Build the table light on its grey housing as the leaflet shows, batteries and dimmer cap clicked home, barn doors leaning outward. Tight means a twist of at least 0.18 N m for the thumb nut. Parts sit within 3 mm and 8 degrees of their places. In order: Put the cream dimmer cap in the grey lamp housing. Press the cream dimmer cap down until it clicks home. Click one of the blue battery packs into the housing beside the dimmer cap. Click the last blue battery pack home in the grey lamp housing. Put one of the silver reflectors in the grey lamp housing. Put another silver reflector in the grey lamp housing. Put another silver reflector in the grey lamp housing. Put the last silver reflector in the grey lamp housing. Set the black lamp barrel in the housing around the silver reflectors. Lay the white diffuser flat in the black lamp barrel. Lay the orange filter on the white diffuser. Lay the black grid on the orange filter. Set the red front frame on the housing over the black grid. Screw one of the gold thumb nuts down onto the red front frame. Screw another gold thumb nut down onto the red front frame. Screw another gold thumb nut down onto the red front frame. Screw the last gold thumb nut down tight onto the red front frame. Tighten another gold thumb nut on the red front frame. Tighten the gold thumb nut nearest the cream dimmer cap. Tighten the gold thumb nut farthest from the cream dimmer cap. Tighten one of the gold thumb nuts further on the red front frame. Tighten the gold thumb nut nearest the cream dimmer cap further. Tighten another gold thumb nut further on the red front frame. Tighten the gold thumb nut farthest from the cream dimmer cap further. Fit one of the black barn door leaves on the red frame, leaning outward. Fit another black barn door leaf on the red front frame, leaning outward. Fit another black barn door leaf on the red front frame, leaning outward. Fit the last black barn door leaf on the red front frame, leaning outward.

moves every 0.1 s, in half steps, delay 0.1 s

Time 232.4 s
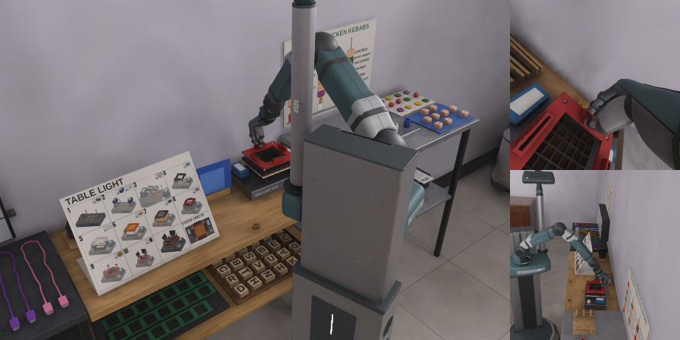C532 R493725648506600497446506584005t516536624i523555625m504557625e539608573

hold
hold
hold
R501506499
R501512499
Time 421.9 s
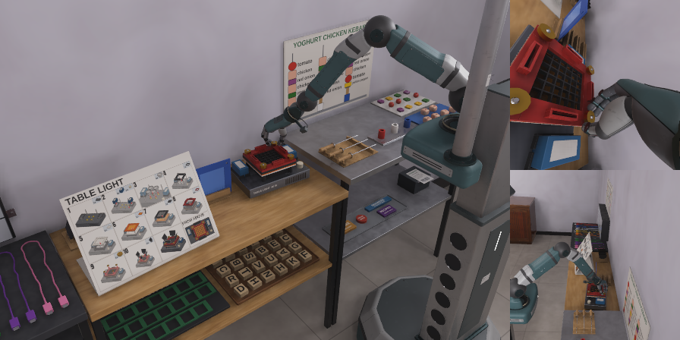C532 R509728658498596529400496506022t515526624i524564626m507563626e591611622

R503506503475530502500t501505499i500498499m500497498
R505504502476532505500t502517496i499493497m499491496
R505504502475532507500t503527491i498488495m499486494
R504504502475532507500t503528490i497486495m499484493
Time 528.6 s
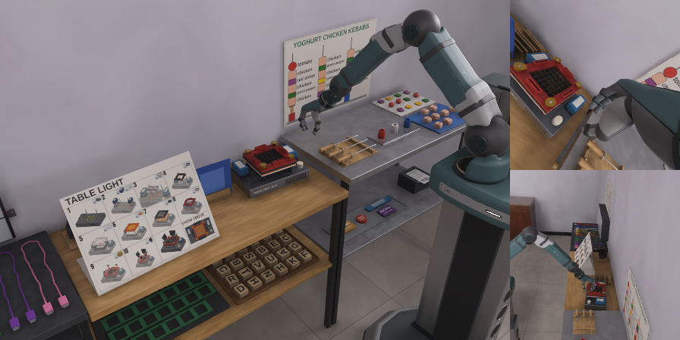C532 R536707637498600502435497576031t515523624i524570625m507570625e601595568

B562501499
B556501499
B549500498
B542500498
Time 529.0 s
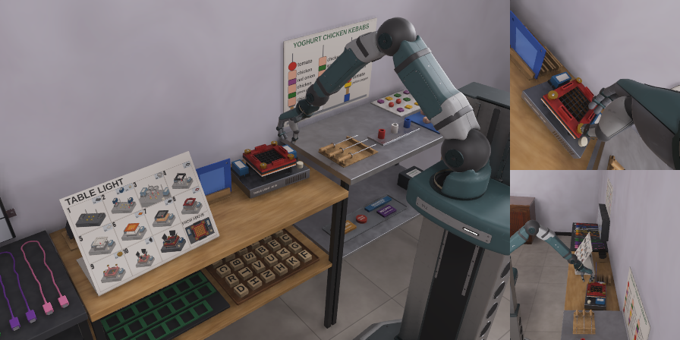C532 R517707622498600502435497576031t515523624i524570625m507570625e582595553

B533500499
B524500500
B514500499
B506500498
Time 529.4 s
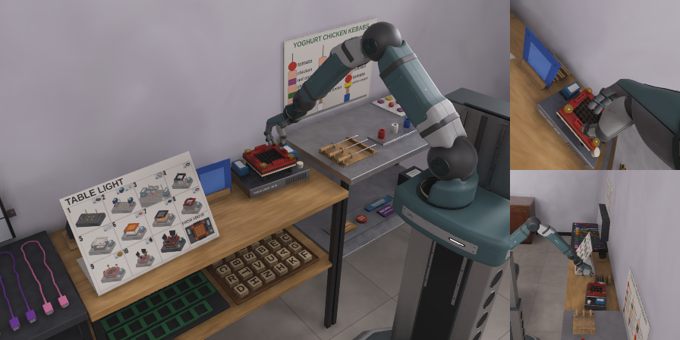C532 R509707616498600502435497576031t515523624i524570625m507570625e575595547

B507500493
B516500483
B528500473
R495500497 B537499464
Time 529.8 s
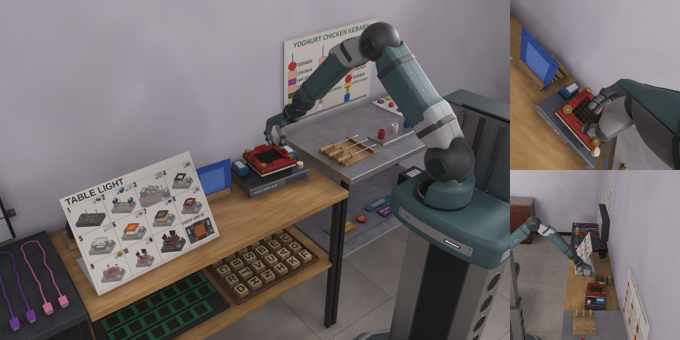C532 R509706617498600502437497578031t515523624i524570625m507570625e572595545

B545499456
R503500503 B553498449
B560497443
B565497437
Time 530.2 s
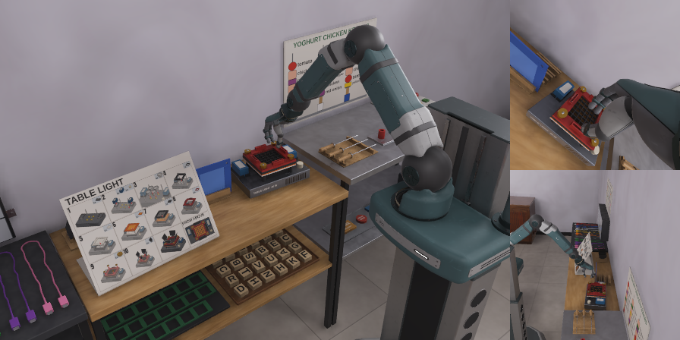C532 R508706620499600502450497587031t515523624i524570625m507570625e558595540

B568496436
B570496433
R502500500 B570496433
B569496435
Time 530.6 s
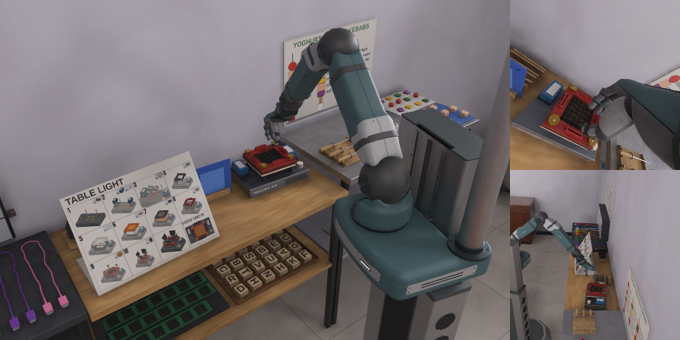C532 R507706625499600503468497595031t515523624i524570625m507570625e541595536

B567496436
B563496439
B559497445
B551497453
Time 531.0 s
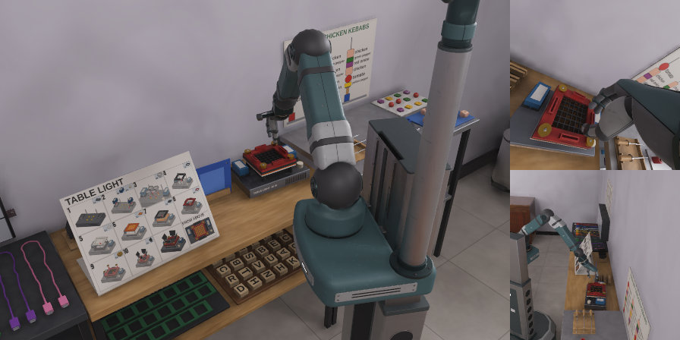C532 R507706629500600503484497599031t515523624i524570625m507570625e529595536

B544498459
R502500500 B535498467
R500500500 B525499478
B515499487
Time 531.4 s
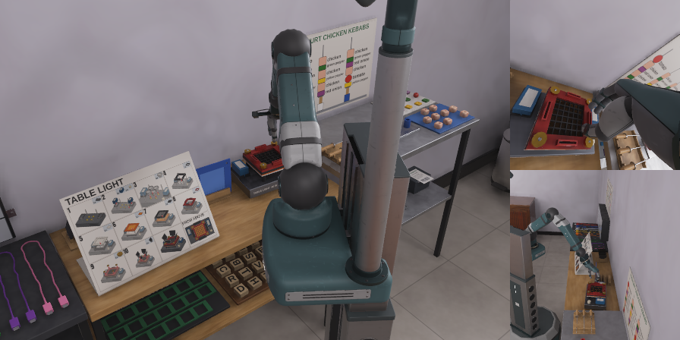C532 R508707632500600503495497600031t515523624i524570625m507570625e517595537

R500500500
hold
hold
hold
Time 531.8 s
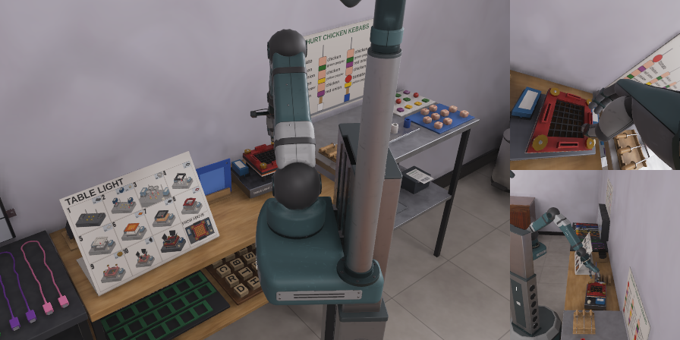C532 R507707632500600503496497600031t515523624i524570625m507570625e514595537

hold
R501508516501492494500 B500500500
R503520536502484487500
R502536565502474479500
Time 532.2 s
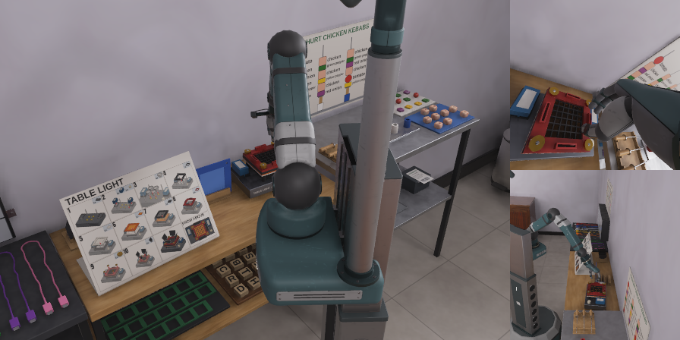C532 R507708634503600503492497600031t515523624i524570625m507570625e514596538

R501546585503464471500
R503554591502460469500
R503556585502462469500
R503546558502474479500
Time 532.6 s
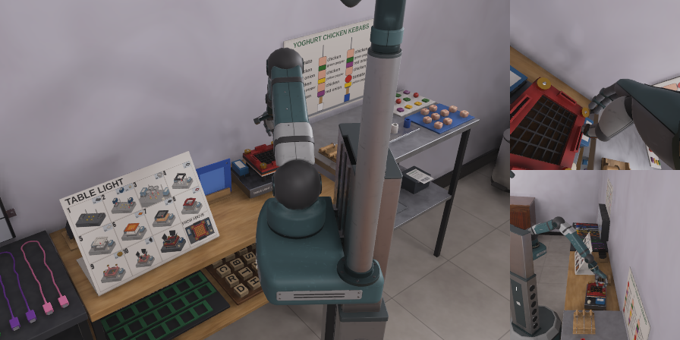C532 R508719653523597508464501593031t515523624i524570625m507570625e513615552

R502534532504486489500
R500518512503494495500
R501508504
hold
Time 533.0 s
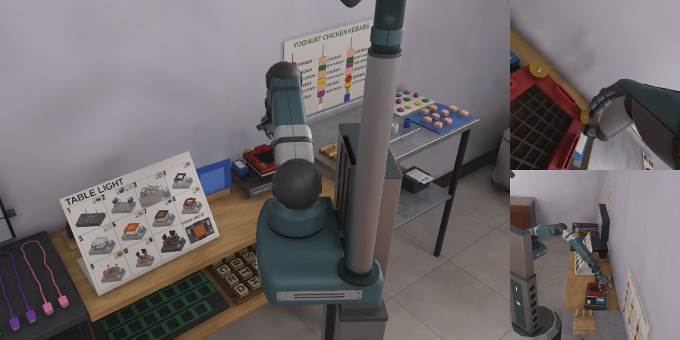C532 R509724658528596510458502591031t515523624i524570625m507570625e513622555

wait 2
E492500
E468500
E434500
E402500
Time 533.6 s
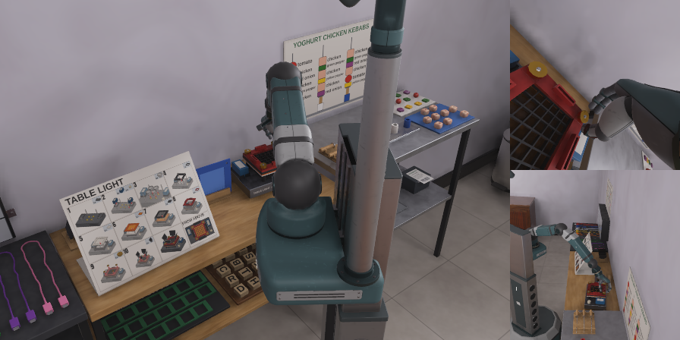C532 R509724658528595511458502591031t515523624i524570625m507570625e513622555

E382500
E379500
E396499
E428499
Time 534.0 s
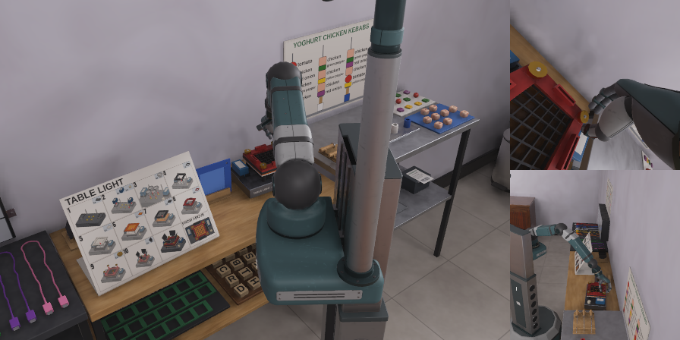C532 R509724658528595511458502591031t515523624i524570625m507570625e513622555

hold
hold
hold
hold
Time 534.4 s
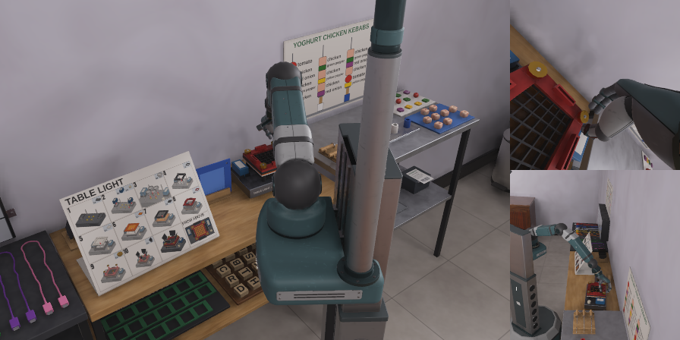C532 R509724658528595511458502591031t515523624i524570625m507570625e513622555

hold
hold
R500510500
R499518502
R499522502
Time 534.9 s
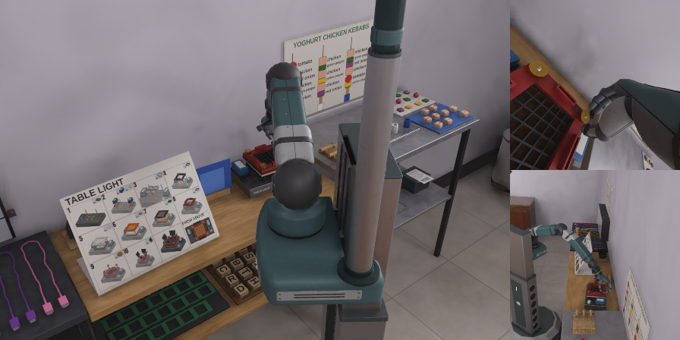C532 R509725658528595511458502591031t515523624i524570625m507570625e513622555

R500520500
R500514500
hold
hold
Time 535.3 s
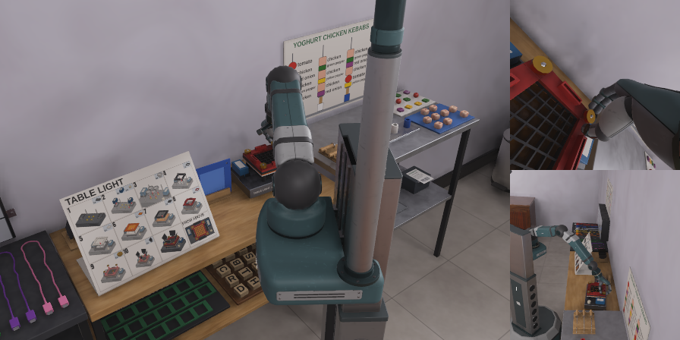C532 R509728658528595511458502591031t515523624i524570625m507570625e513625556

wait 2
R498500499t500504500i500497500m500495500
hold
Ri500497501m500495500
Rt500503501i500497501m500495500
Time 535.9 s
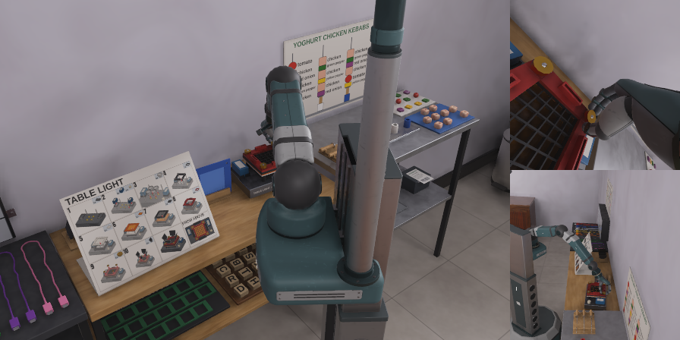C532 R509729658528596511458502591024t515527624i524567625m507566625e513625556

R500500500495512509500i500496500m500495500
R502500501494524518500t500504500i500494500m499500500
R502500501493530522500t500500499i500494500m500501500
R503500500493532522500t501506498i500498499m500496498
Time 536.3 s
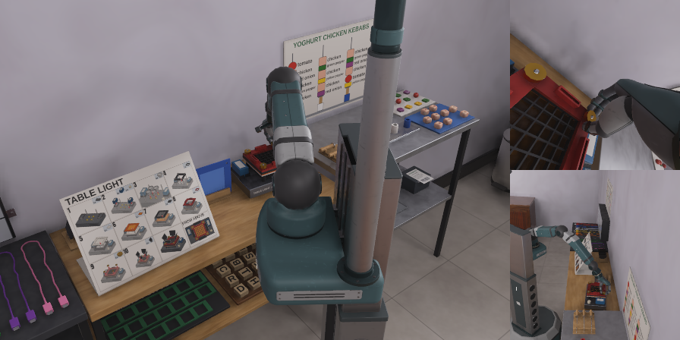C532 R508729658520598505468502595020t514528625i524563626m506564626e513626557

R502500501494532524500t502516496i499494498m500491497
R502500501496532522500t503521494i498492497m499488496
R503498500497532523500t504523493i498490497m499488496
R502500501500532523500t505525491i498489496m499487494
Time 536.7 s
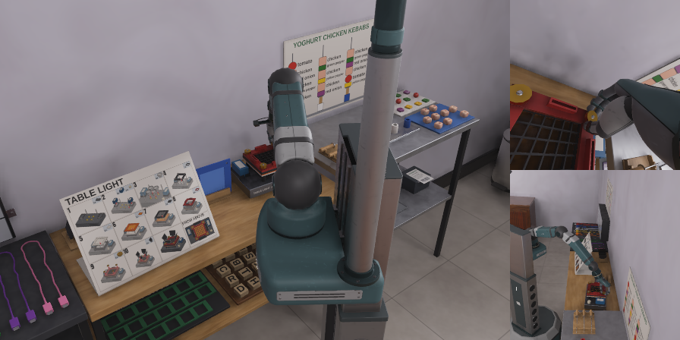C532 R508729658504600498491502600017t512530624i524562625m506563625e514627557

R502500501500532523500t507527489i498488495m500485493
R503498500503532522500t509530488i498487495m500484493
R502500501504532524500t510530488
R500500500504532524500t511530488
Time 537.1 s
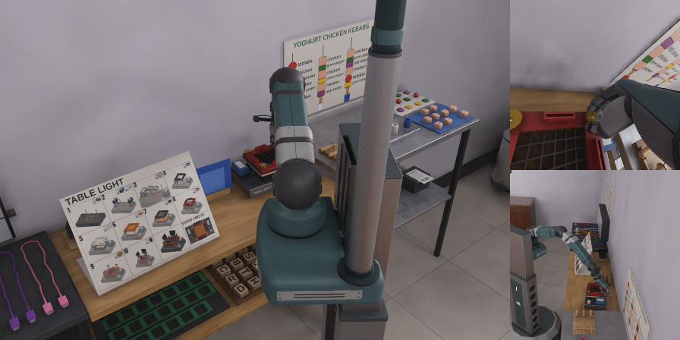C532 R508729658488599500514502599016t510530624i524560625m507563625e515626557

R500500500504532524500i498489496
R498502499506528522500
R498502499505518514500t515531488
R497502500502508507500
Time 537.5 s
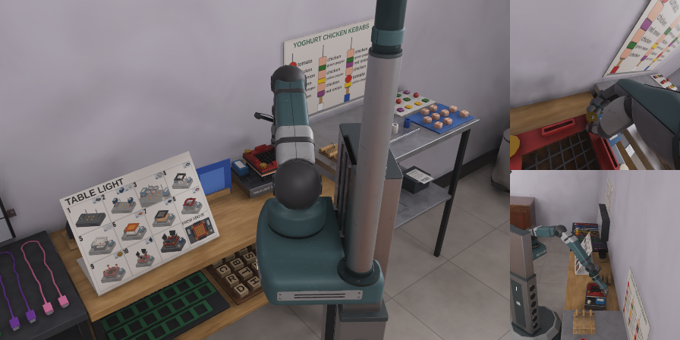C532 R509728658473596508535502594016t508530624i524560625m508563625e516625556

hold
Rt515532487m498483493
Rt508527489i498491496m498484493
Rt503528488i498491496m498484493
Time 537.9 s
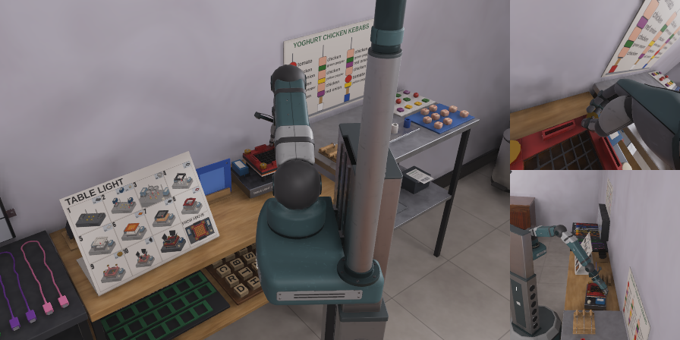C532 R508728659472596509536502593014t519532624i524559624m507563625e516624556

Rt503529488i498490496m498483493
Rt503529488
Rt502522492i498493498m500487495
R498504499t501508498i499498499m500495498
Rt500499500i500501500m500501500
Rt500497500i501503500m500503500
Rt501495500i501505500m500505501
Rt499493500i500509501m501508501
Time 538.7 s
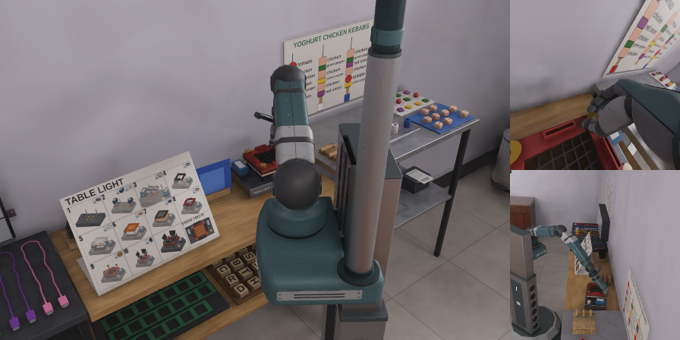C532 R508728659472596509536502593018t518529625i523561624m506564624e516624556

Rt498495500i500507501m501509501
Rm501508501
Rt498500500
Ri500501500m500498500
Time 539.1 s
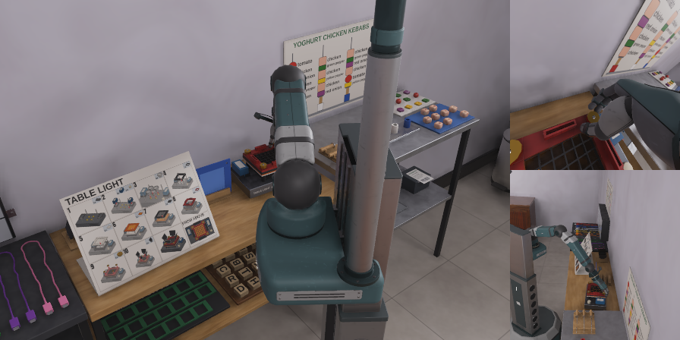C532 R508729659472596509536502593032t517523624i524569625m507573625e516625556

Rm500496500
hold
Rm500498500
hold
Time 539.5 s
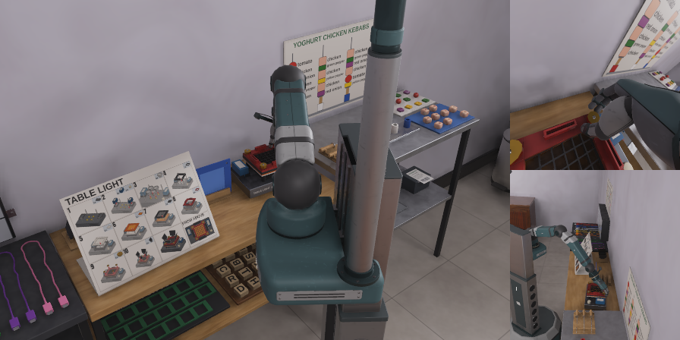C532 R508729659472596509536502593031t516524625i524569625m507571626e516625556

R500498500499494494500
R498498499500484487500m499498499
R497498500500470477500
R497500500497458468500
